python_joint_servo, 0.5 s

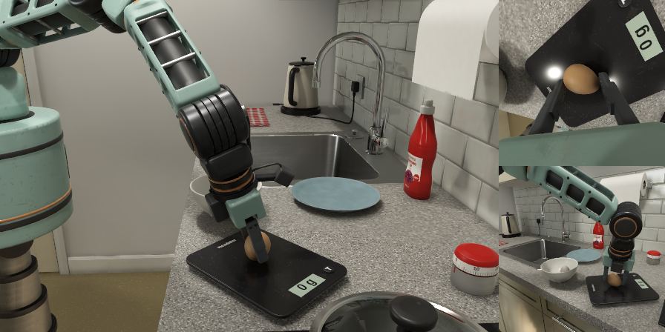R joints 72 73 -32 59 -121 -62 92, 156 -719 41, 34 -3 -94, -44 -89 -13, 50. Torso joints 291. Camera -301 -1117 387, 70 63 -32, 67 -74 0
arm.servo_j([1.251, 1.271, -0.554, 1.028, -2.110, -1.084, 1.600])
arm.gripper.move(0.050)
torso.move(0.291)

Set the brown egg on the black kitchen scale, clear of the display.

arm.servo_j([1.253, 1.281, -0.551, 1.023, -2.106, -1.078, 1.597])
arm.gripper.move(0.048)
